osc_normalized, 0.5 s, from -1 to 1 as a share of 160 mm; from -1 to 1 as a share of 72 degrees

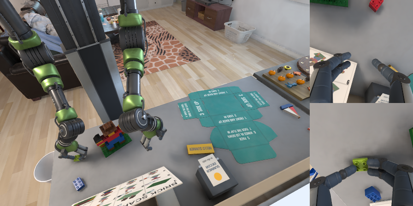R 281 -301 16, 9 -4 -100, 40 92 0, 21, tips 0 -19 129, 12 20 130, -12 19 130. L 482 51 121, 0 0 -100, -8 100 0, 49, tips 0 34 145, 12 -32 147, -12 -33 147. Base. Camera 783 -97 735, -60 33 -73, 54 84 -6

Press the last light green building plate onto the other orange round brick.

[-0.223, 0.541, 0.103, 0.000, 0.008, 0.121, 0.90, 0.000, 0.021, -0.015, 0.000, -0.015, -0.008, 0.000, -0.008, -0.005, -0.002, 0.001, 0.001, 0.000, 0.000, 0.000, 0.21, 0.000, 0.000, 0.000, 0.000, 0.000, 0.000, 0.000, 0.000, 0.000, 0.000, 0.000, 0.000]
